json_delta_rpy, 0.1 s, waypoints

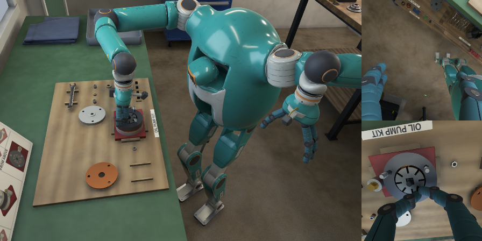R 456 -98 90, 8 -5 -100, 56 83 0, 9, tips 0 -9 145, 12 2 143, -12 31 147. L 233 399 265, 1 0 -100, 0 -100 0, 126, tips 0 75 145, 12 -74 147, -12 -74 147. Base. Camera 825 577 822, -51 -51 -69, -75 65 7

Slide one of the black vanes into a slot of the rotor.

{"right": {"position": {"x": -0.1, "y": 0.0, "z": -1.8}, "grip": 0.00, "thumb": {"thumb_x": 0.0, "thumb_y": 3.9, "thumb_z": -1.4}, "index": {"index_x": 0.0, "index_y": -7.6, "index_z": -4.1}, "middle": {"middle_x": 0.0, "middle_y": -0.4, "middle_z": -0.1}}, "left": {"position": {"x": 0.7, "y": -0.4, "z": -1.0}, "rotation": {"roll": -0.2, "pitch": 0.6, "yaw": 0.1}}, "base": {"forward": 0.5, "left": 0.4, "turn_left": 0.0}}
